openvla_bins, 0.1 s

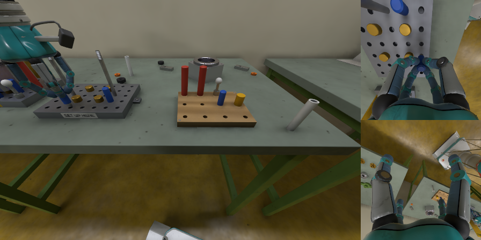R 491 -128 -106, 1 76 65, -95 -20 24, 126, tips 0 -73 123, 72 0 123, 0 72 123, -72 0 123. L -294 -71 292, 1 75 67, 70 47 -54, 11, tips 0 13 122, 12 0 123, 0 -11 123, -12 0 123. Base. Camera 1029, 0 -75 -66

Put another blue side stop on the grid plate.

128 128 128 128 128 128 255 128 128 128 128 128 128 128 128 128 128 128 128 128 128 128 128 128 128 0 128 128 128 128 128 128 128 128 128 128 128 129 128 128 128
